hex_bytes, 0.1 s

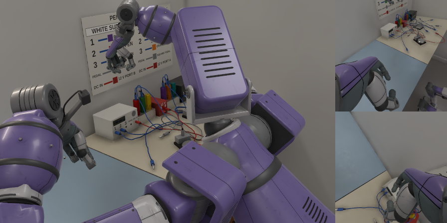R -169 319 1112, 32 94 6, -90 29 32, 13, tips 17 27 106, 18 67 107, 6 43 74, -10 40 66. L -194 404 634, 43 90 -8, 33 -24 -91, 15, tips 17 -26 107, 17 -68 108, 6 -44 74, -10 -40 66. Base. Camera 1456, -2 40 92, 100 5 0

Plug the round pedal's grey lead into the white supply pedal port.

7627F89227CD87C857DC7800800800800800800800800800800800800800800800800800800D76800800800800800800800800800800800800800800800
